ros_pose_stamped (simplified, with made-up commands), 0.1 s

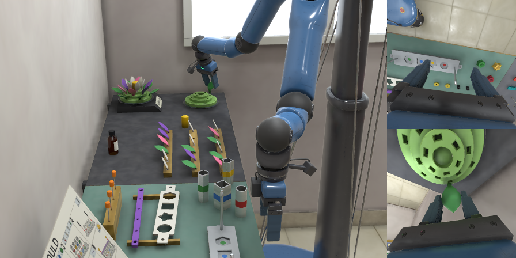R 314 -671 899, -25 -24 -94, 70 -71 -1, 44. L 255 699 1028, 0 0 -100, 0 100 0, 94. Base. Camera 446 1746 1729, -2 -92 -40, -100 2 -1
right_pose: {position: {x: 0.3143, y: -0.6711, z: 0.8990}, orientation: {x: 0.910, y: 0.375, z: -0.164, w: 0.064}}
right_gripper: {position: 0.0435}
left_pose: {position: {x: 0.2552, y: 0.6991, z: 1.0284}, orientation: {x: 0.000, y: -1.000, z: 0.000, w: 0.000}}
left_gripper: {position: 0.0940}
base: {forward: 0.0000, left: 0.0000, turn_left: 0.000}

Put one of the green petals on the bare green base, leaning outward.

right_pose: {position: {x: 0.3147, y: -0.6725, z: 0.8918}, orientation: {x: 0.910, y: 0.376, z: -0.163, w: 0.064}}
right_gripper: {position: 0.0381}
left_pose: {position: {x: 0.2554, y: 0.6992, z: 1.0284}, orientation: {x: 0.000, y: -1.000, z: 0.000, w: 0.000}}
